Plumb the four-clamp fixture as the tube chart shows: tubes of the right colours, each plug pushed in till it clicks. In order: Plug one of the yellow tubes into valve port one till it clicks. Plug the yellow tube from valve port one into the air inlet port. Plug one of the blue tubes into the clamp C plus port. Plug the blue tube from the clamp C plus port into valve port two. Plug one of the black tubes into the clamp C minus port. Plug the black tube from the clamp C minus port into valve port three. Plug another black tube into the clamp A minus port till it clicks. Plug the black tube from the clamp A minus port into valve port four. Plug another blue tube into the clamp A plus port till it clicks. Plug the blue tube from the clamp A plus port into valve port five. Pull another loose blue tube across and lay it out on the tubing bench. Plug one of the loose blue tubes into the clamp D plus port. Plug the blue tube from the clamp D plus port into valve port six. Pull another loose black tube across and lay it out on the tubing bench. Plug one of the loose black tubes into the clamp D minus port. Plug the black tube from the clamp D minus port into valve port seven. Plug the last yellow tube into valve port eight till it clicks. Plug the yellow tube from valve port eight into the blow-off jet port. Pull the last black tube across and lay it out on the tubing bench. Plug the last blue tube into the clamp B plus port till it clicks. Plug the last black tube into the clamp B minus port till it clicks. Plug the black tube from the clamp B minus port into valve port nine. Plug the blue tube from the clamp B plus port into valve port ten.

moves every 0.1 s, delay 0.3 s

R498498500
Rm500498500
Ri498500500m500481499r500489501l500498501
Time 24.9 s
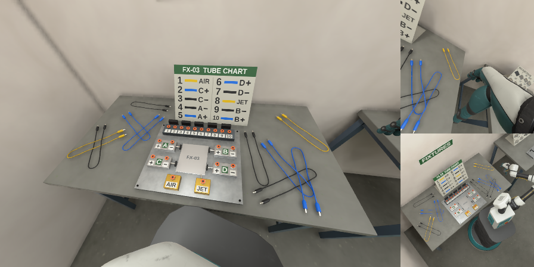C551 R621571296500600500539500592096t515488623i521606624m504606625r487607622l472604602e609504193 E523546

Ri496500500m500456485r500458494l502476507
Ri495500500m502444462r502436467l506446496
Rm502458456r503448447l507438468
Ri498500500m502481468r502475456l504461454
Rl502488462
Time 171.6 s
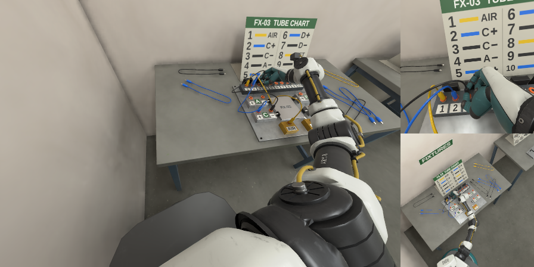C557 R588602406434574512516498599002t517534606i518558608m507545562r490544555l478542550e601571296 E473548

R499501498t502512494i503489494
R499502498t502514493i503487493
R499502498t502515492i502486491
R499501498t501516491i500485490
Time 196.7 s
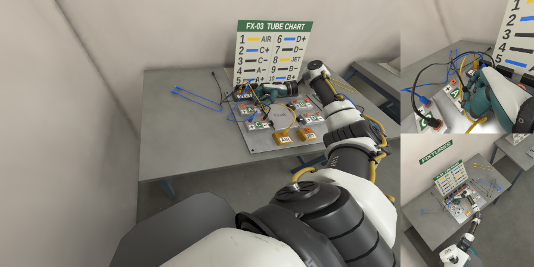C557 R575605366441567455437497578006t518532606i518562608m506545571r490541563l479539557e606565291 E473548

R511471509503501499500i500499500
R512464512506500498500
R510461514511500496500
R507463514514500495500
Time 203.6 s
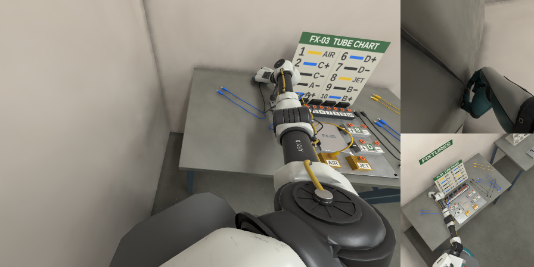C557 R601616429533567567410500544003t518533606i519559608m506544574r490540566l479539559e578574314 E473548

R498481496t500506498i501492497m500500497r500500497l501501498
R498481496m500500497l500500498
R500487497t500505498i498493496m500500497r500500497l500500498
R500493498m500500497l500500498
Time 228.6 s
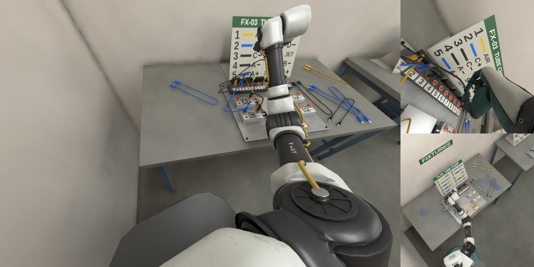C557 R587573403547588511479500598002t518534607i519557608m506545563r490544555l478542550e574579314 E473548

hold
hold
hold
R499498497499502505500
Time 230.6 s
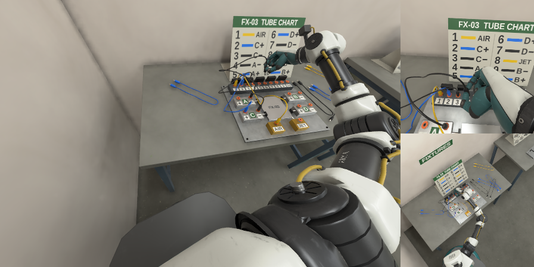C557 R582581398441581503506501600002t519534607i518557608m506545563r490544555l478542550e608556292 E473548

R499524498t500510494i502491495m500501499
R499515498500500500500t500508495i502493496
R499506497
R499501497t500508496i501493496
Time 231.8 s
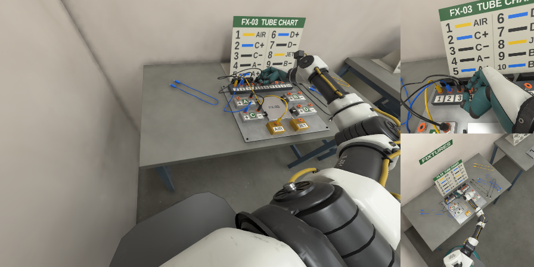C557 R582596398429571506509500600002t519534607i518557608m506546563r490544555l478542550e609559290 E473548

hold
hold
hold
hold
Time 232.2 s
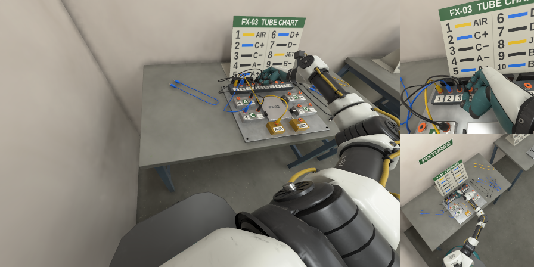C557 R582596398429570506509500600002t519534607i518557608m506546563r490544555l478542550e609559290 E473548

hold
R500498499
R500499501501500500500
R499500502t499507496i501494497
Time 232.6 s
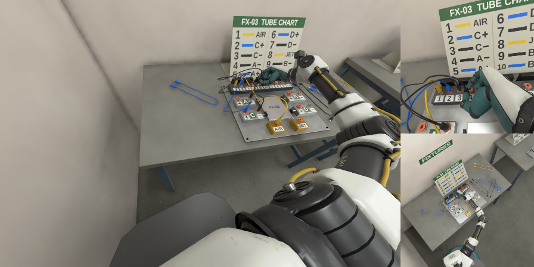C557 R582596398429571506509500600002t519534607i518557608m506546563r490544555l478542550e609558289 E473548

R498500503
R498500503501500500500
R498500504
R499500503501500501500
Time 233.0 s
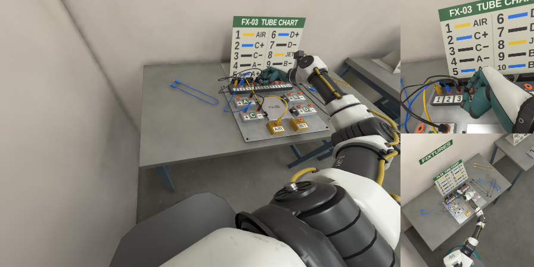C557 R582597399429570506508500600002t518534607i518557608m506546563r490544555l478542550e607563291 E473548

R499499504
R499500503501501500500
R498500504
R498500503501500500500
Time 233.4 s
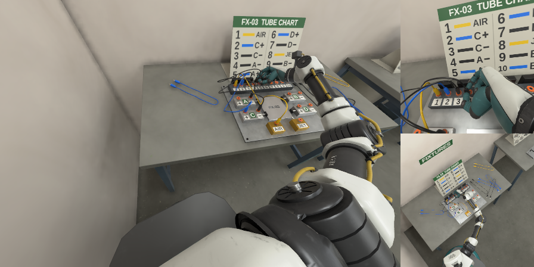C557 R581598402429570507508499600002t518534607i518557608m506546563r490544555l478542550e604567293 E473548

R498499504
R499500504501500500500
R498500503
R498500503501501500500
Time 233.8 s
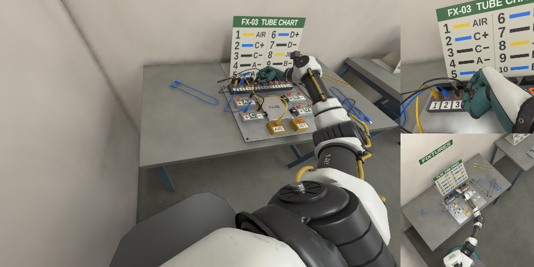C557 R581599404429570508509498600002t518534606i518557608m506546563r490544555l478542550e601570296 E473548

R499500501
R499501499501500500500
R500501498
R499501498
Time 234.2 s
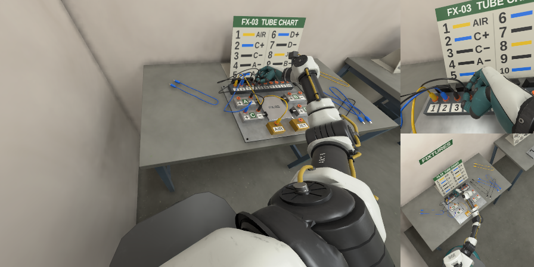C557 R581599406429570509509497600002t518534606i518557608m506546563r490544555l478542550e599572298 E473548

R499500498
R499500498
Ri501493496
R500501497t501508496i502492495
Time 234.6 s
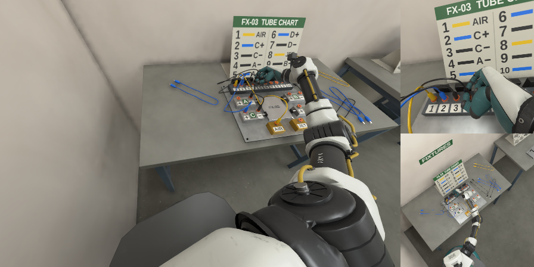C557 R581601406429569509509496600002t518534606i518557608m506546563r490544555l478542550e598573298 E473548

Rt501510495i502491495
R500501498t500511494i502489494
R499502499t500512493i502488493
R499503498t500514493i502487493
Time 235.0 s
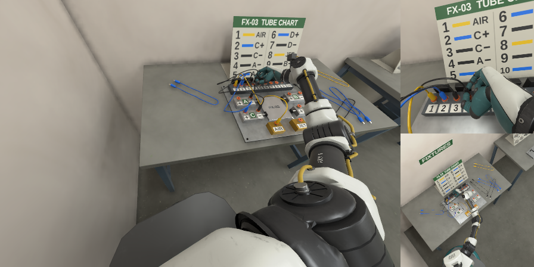C557 R581601407429569509509496600002t518534606i518557608m506546563r490544555l478542550e599573298 E473548

R500498498
hold
hold
hold
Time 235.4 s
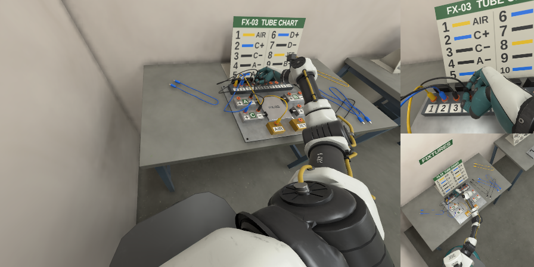C557 R581602407429570509509496600002t518534606i522556608m506546563r490544555l478542550e598573298 E473548

Rt504513493i496488492
R499497497
Rt504511494i497489492
Rt504507496i500493495
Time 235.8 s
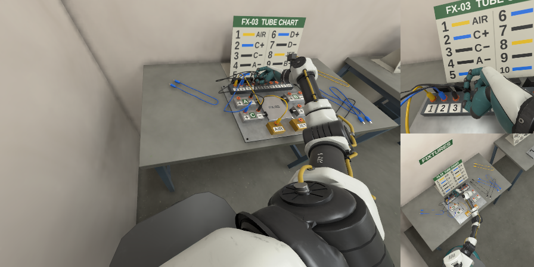C557 R581601406429569509509496600000t516535606i525556609m506546563r490544555l478542550e598573298 E473548

Rt503507496i501494496
hold
Ri501495497
hold
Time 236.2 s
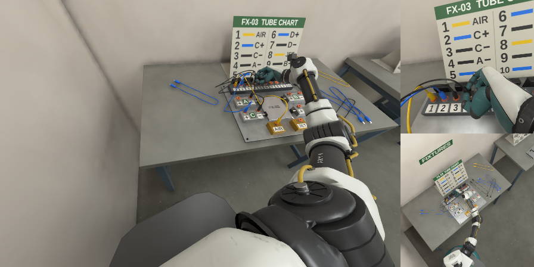C557 R581601406429569509509496600002t518534607i519557608m506546563r490544555l478542550e598573298 E473548

hold
hold
R499498499
hold
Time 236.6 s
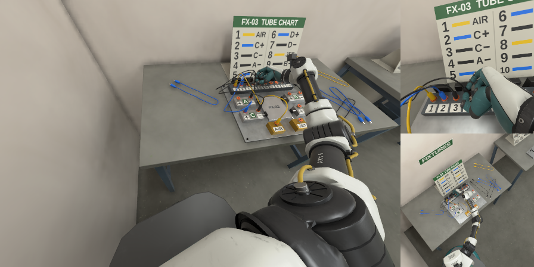C557 R581601406429569509509496600002t519534607i519557608m506546563r490544555l478542550e598573298 E473548

R499499497
hold
R500499497
hold
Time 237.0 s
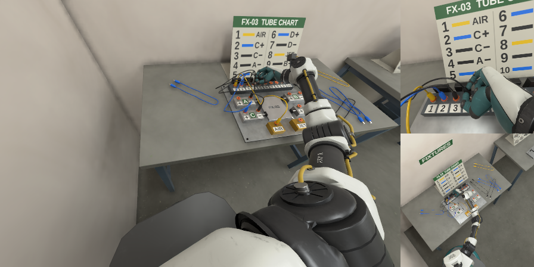C557 R581601407429570509509496600002t519534607i519557608m506546563r490544555l478542550e598573298 E473548

R499499498
R498499498
R499500498
hold
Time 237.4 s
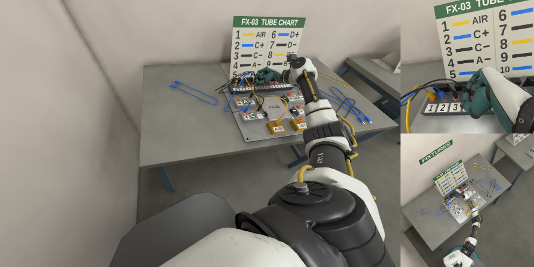C557 R581602406429569509509496600002t519534607i519557608m506546563r490544555l478542550e598573298 E473548

R499499498
hold
hold
hold
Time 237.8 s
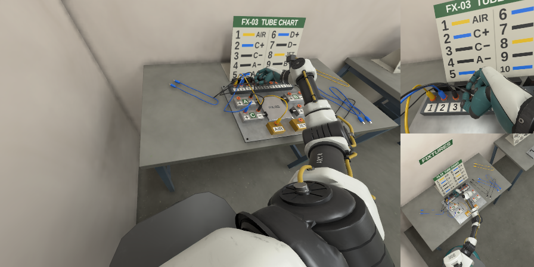C557 R581602406429569509509496600002t519534606i519557608m506546563r490544555l478542550e598573298 E473548

hold
hold
hold
R499494498t500507496i501494497
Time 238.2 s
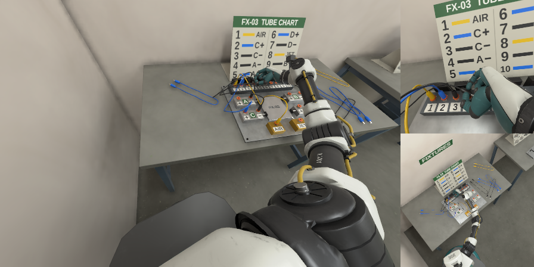C557 R581602406429569509509496600002t519534606i519557608m506546563r490544555l478542550e598573298 E473548

R499490498t500508496i501493497
R500488498
R500488497
R501490492
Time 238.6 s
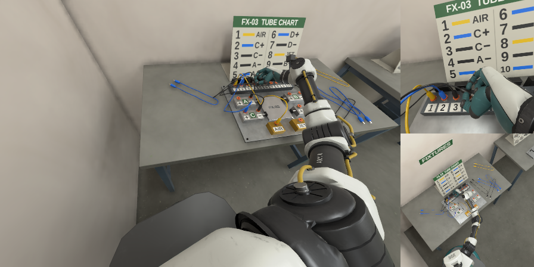C557 R581601406429569509509496600002t519534606i519557608m506546563r490544555l478542550e598573298 E473548

R502493487500501499500
R503494484
R502494483500500498500
R502494484
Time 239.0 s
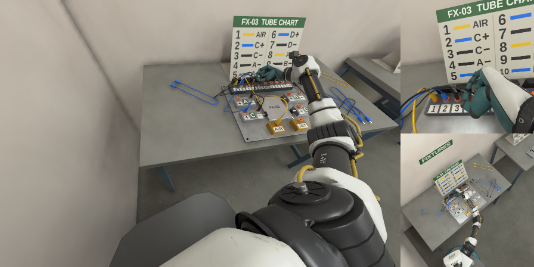C557 R581598404429570509509496599002t519535606i519557609m506546563r490544555l478542550e602569295 E473548

R500494485499500498500
R500495489t500509495i502490494
Rt500511494i502489493
R499498497t500513493i502488492
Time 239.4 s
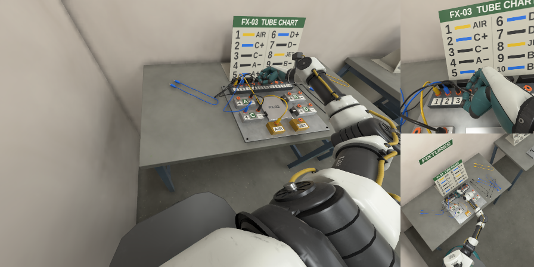C557 R582597400430571509510496599002t519535606i519558609m506546563r490544555l478542550e608561290 E473548

Rt500508496i501492495m500500499
hold
hold
hold
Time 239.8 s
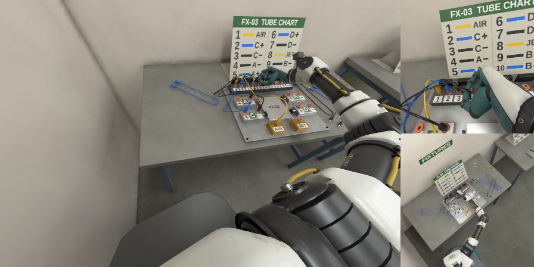C557 R582597398431572509510497599002t519535606i519557609m506546563r490544555l478542550e611554289 E473548

hold
hold
R499489497
R499479498
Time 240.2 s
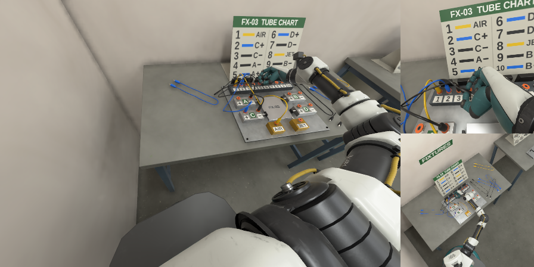C557 R582597398431572509510497599002t519534607i520557609m506546562r490544555l478542550e611555289 E473548

R502468498500499498500
R504465498500498496500
R506466498500497494500
R506473498499496493500
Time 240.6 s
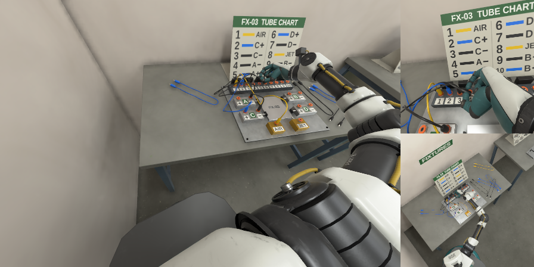C557 R582590398432572508509497600002t519534607i520557609m506546562r490544555l478542550e611550289 E473548

R506480498499496493500
R504487498500496494500m500500501
R502492498
hold
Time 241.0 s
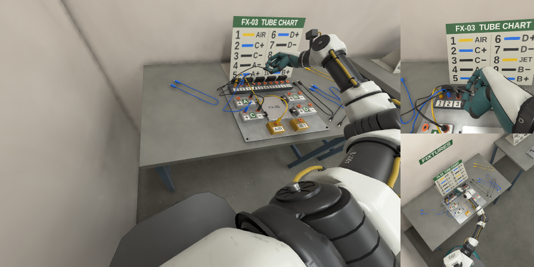C557 R585580399437578505505498600002t519534607i520557609m506546562r490544555l478542550e610553290 E473548

hold
hold
B500500502
B500498510
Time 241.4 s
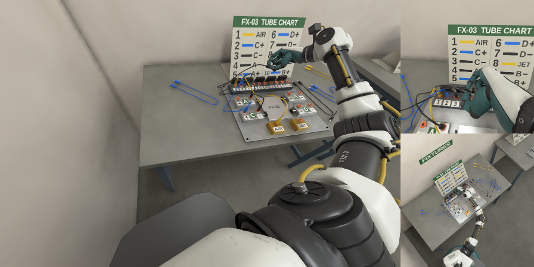C557 R586578399440580503502497600002t519534607i520557609m506546563r490544555l478542550e607557293 E473548

B501495523
B501492537
B501490549
B502488559
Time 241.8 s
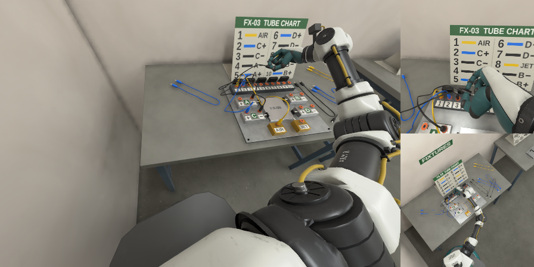C557 R586578399440580503502497600002t518534607i520557609m506546563r490544555l478542550e608557293 E473548

B503486567
B503485571
B502485572
B502486572
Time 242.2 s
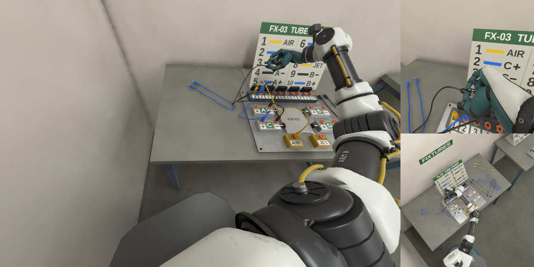C557 R586578399440580503502497600002t518534607i520557609m506546563r490544555l478542550e607557294 E473548

B502487567
B502488559
B502490547
B501493535
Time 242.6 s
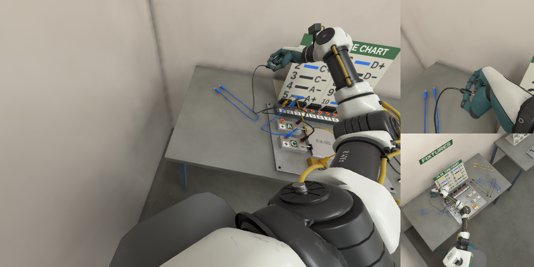C557 R586578399440580503502497600002t518534607i520557609m506546563r490544555l478542550e607557293 E473548

B500496521
hold
hold
hold
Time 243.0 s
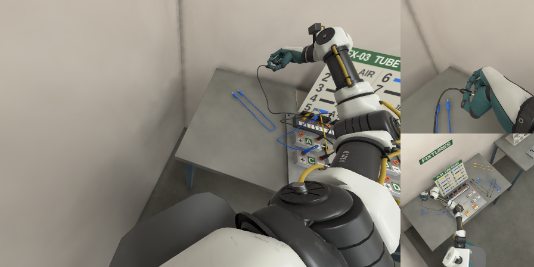C557 R586578398440580503502498600002t518534607i520557609m506546563r490544555l478542550e607557292 E473548

hold
hold
hold
hold
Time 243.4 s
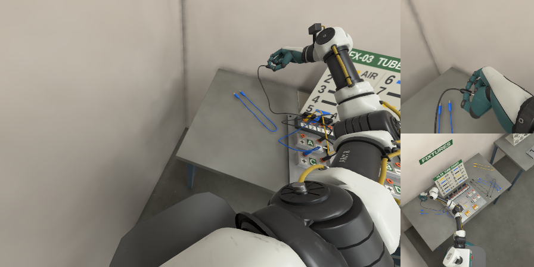C557 R586578399440580503502497600002t518534607i520557609m506546563r490544555l478542550e607557293 E473548

R503493498500498496500
R509488498500496492500
R516487499501493488500
R521488500501491484500
R527491500501488480500t502509495i501491494
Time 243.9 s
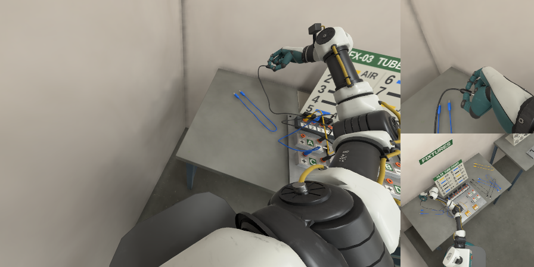C557 R587577399443582502500497600002t518534607i520557609m506546563r490544555l478542550e604559296 E473548

R532494501502486476500t502511494i501489493
R536497500504485474500t502513493i501488492
R537497500506485474500t502514492i502487492
R539500499507485473500t501516491i502485491
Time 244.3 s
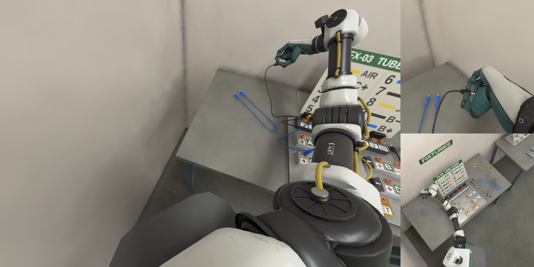C557 R598574399464593497485497599002t518534607i520557608m506546563r490544555l478542550e591559309 E473548

R538505499509484473500t501516490i501484490
R532516499509486476500
R524527499508490481500t501514492i502486491
R517534498507492486500t502517490i503484489
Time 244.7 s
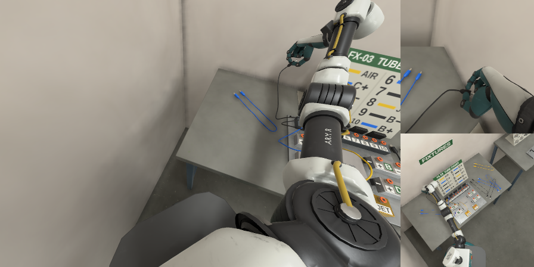C557 R615574401499600501464499593002t519534607i519557609m506546563r490544555l478542550e585551315 E473548

R512538498506493489500t502516491i503485490
R508540497506494491500
R506543497506494492500t500513493i503488493m500500499
R506545497506494492500t500510495i502491495l500501500
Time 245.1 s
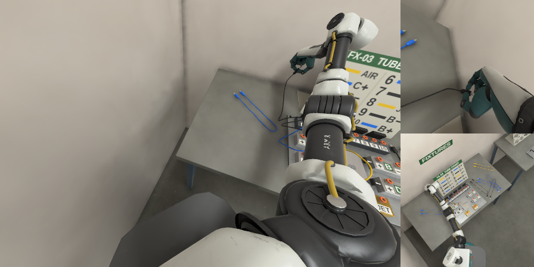C557 R625584401521597512452500587002t519534607i518557609m506546563r490544555l478542550e592559309 E473548

R505545497505495493500t500511493i502489493
R503538497t500507496i499492495
R501527497502499498500
R500515497i499492495m500500501
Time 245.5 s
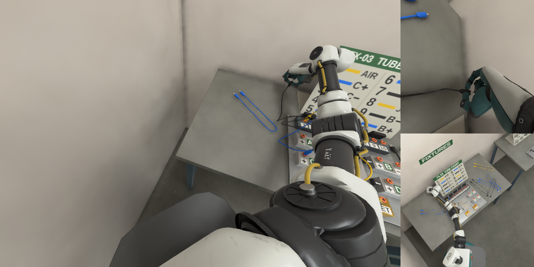C557 R629604402533592523443500582001t519535607i521557609m506546562r490544555l478542550e601568297 E473548

R500506497t501508496
R499500497
R498499497
R499498497
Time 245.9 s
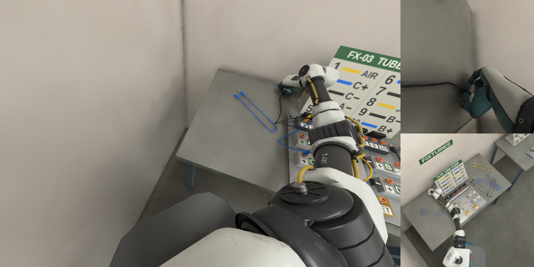C557 R630615402535590525442500581002t518534607i519557609m506546562r490544555l478542550e600571296 E473548

hold
hold
hold
hold
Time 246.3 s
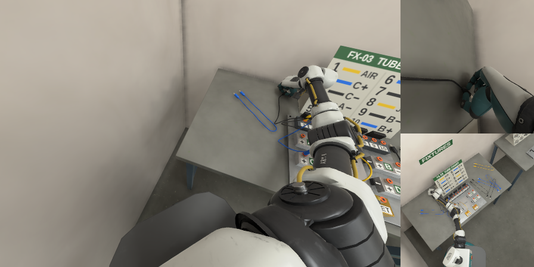C557 R630616402535590525442500581002t519534607i518557609m506546563r490544555l478542550e600571296 E473548

hold
R498497497
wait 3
R499498497
R498499497t500507497i501494497
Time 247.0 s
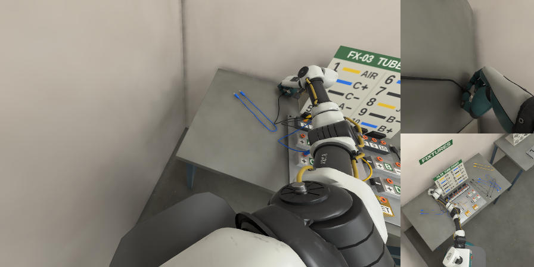C557 R630616402535590525442500581002t519534607i518557609m506546563r490544555l478542550e601571296 E473548

Rt500502499i500498499
R499499497t500499500i500501500
Rt500496501i499503500
Rt500494501i499506500
Rt500494500i499508499m500499505r500498504l500500503
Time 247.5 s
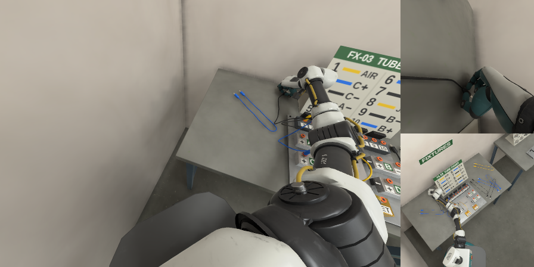C557 R630616402535590525442500581002t518534607i518557609m506546563r490544555l478542550e601571296 E473548

Rt499498499m500498507r500497506l500498503
Rm500498507r500498507l501498504
Rm500500506l501498506
R499497498m500500505r500501503
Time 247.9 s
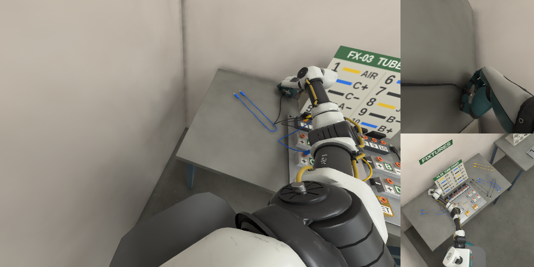C557 R630616402535590525442500581010t518528608i518562608m506545564r490543556l478542551e601571296 E473548

Rr500500502l500500503
R499496497i500499500r500500502l500500501
R499495497l501500501
R499491497r500499501
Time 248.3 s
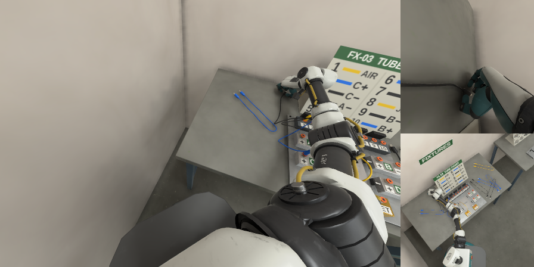C557 R630616402535590525442500581011t517528607i517566608m506544573r490542563l478540558e600571296 E473548

R499487497r500499501
R499482497l500499501
R498480497
R499481498
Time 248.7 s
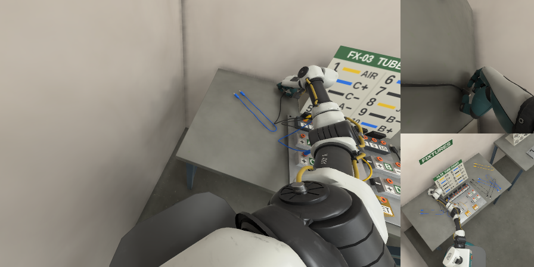C557 R630615402535590525442500581011t517528607i517565608m506543574r490541565l479540559e601570296 E473548

R499484497
R499489497
R499493497
hold
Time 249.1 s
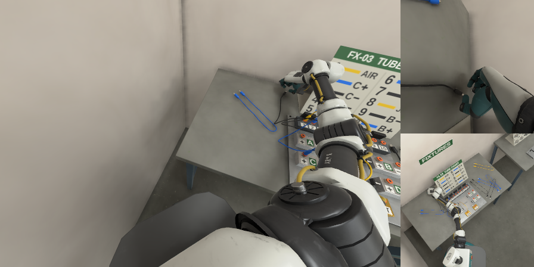C557 R630608402535590525442500581011t517529607i517565608m506543574r490540566l479539560e602568295 E473548

hold
hold
R499485497
R499471497
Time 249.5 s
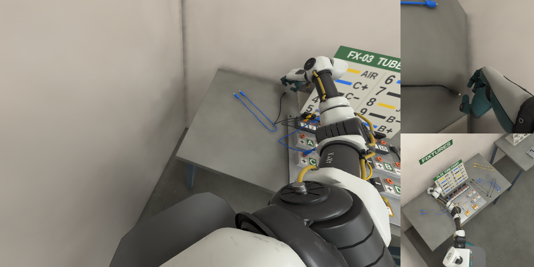C557 R630606402535590525442500581011t517529607i517565608m506543574r490540566l478539560e603567295 E473548

R499456498501500499500
R498450499502499497500
R499454500503499496500
R500465500503499497500
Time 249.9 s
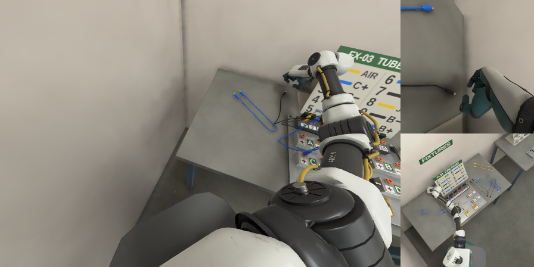C557 R630596402535590526442500581011t517529607i517565608m506543574r490540566l478539560e603563296 E473548

R500480499502500498500
hold
hold
hold
